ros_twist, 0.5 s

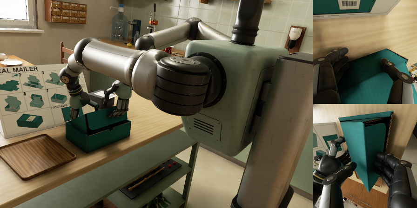R 547 25 976, 41 20 -89, -91 0 -42, 45, tips 0 -30 144, 23 37 147, 0 33 147, -23 32 146. L 684 35 871, -12 -35 -93, -22 -90 37, 80, tips 0 49 145, 23 -48 146, 0 -48 147, -23 -48 147. Base. Camera -193 650 1380, 58 -74 -35, -75 -65 12

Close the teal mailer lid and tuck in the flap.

right_twist: {linear: {x: 0.001, y: 0.000, z: -0.006}, angular: {x: 0.00, y: -0.08, z: 0.01}}
right_gripper: {position: 0.042}
right_thumb: {thumb_x: 0.000, thumb_y: 0.000, thumb_z: 0.000}
right_index: {index_x: 0.000, index_y: 0.000, index_z: 0.000}
right_middle: {middle_x: 0.000, middle_y: 0.000, middle_z: 0.000}
right_ring: {ring_x: 0.000, ring_y: 0.000, ring_z: 0.000}
left_twist: {linear: {x: 0.000, y: 0.000, z: 0.000}, angular: {x: 0.00, y: 0.00, z: 0.00}}
left_gripper: {position: 0.081}
left_thumb: {thumb_x: 0.000, thumb_y: 0.000, thumb_z: 0.000}
left_index: {index_x: 0.000, index_y: 0.000, index_z: 0.000}
left_middle: {middle_x: 0.000, middle_y: 0.000, middle_z: 0.000}
left_ring: {ring_x: 0.000, ring_y: 0.000, ring_z: 0.000}
cmd_vel: {linear: {x: 0.000, y: 0.000}, angular: {z: 0.000}}
